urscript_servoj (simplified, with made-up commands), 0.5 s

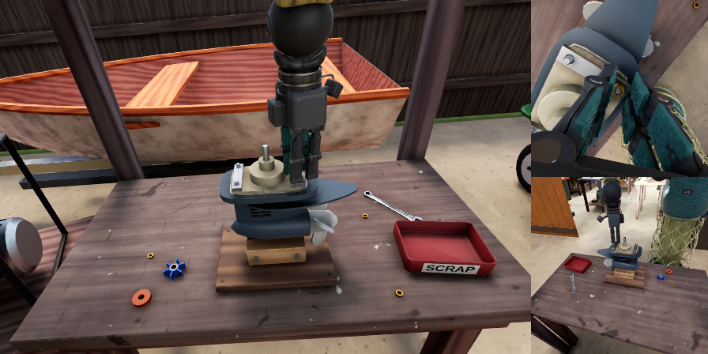R joints 140 17 6 113 -33 -31 83, 681 -283 266, 1 0 -100, -87 -49 -1, 19. Torso joints 703. Base. Camera 236 -331 553, 80 20 -56, 20 -98 -7
servoj([2.4480, 0.3002, 0.0973, 1.9717, -0.5810, -0.5442, 1.4531])
rq_move(212)
set_torso([0.703])
set_base([0.000, 0.000, 0.0000])

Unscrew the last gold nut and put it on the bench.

servoj([2.4365, 0.1194, -0.0308, 1.9668, -0.1578, -0.4707, 2.1298])
set_base([0.000, 0.000, -0.0001])
